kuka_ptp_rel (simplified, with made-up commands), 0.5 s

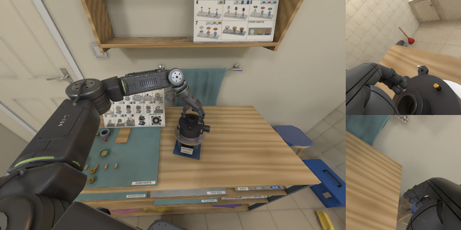R joints 26 108 -4 119 99 -68 29, 419 -385 382, 0 0 -100, 100 0 0, 81, tips 13 -10 103, 18 89 104, 3 90 105, -11 90 102, -24 88 86. L joints 94 34 -93 84 121 -64 -50, 538 62 239, 0 0 -100, 4 100 0, 58, tips 12 -4 104, 20 -75 105, 5 -74 105, -9 -34 55, -18 -33 49. Torso joints 716. Base. Head 18 42. Camera 133 25 613, 71 23 -67, 31 -95 0

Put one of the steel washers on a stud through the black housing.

R: PTP_REL {A1 -0.07, A2 0.00, A3 0.05, A4 -0.02, A5 0.00, A6 0.01, A7 0.00}
L: PTP_REL {A1 1.04, A2 -0.18, A3 1.28, A4 -0.59, A5 0.34, A6 -1.89, A7 0.72}
L: GRIP(58.4)
L: SET_ring({ring_x 0.0, ring_y 1.0, ring_z 0.0})
L: SET_little({little_x -0.3, little_y 1.0, little_z 0.9})
